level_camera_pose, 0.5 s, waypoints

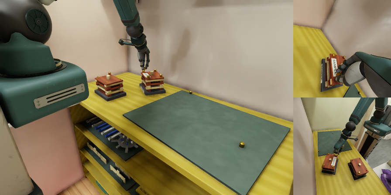R -19 257 962, 0 100 0, 43 0 90, 5, tips 15 36 125, 25 55 126, 6 57 125. Base. Camera 424, 0 42 91, 100 1 0
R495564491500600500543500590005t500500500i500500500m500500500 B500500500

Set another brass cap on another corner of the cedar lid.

R445566494500600500512500599000t503516494i497490496m500493497
